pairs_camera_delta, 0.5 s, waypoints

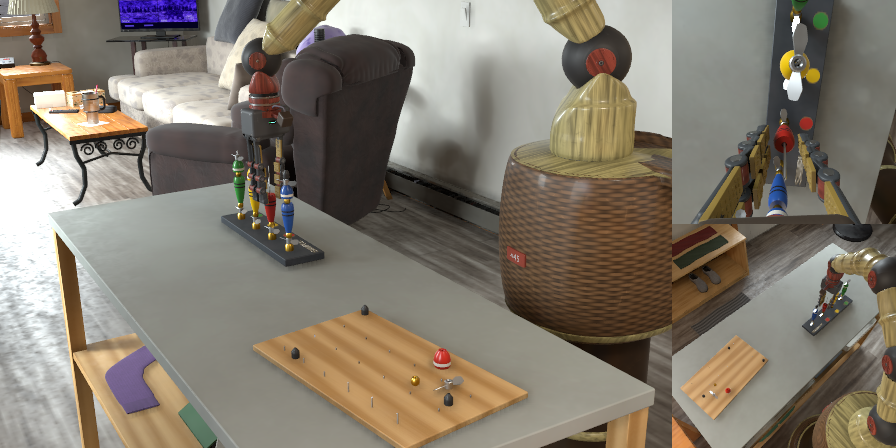R -140 -71 1829, 3 95 31, 80 -21 57, 34. Base. Camera 628, -3 -95 -31

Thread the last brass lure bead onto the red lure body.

position x=+8 y=-83 z=-38 rotation rx=+0.3 ry=+0.0 rz=+0.0 grip=-10 | base forward=+1 left=+0 turn_left=+0.0
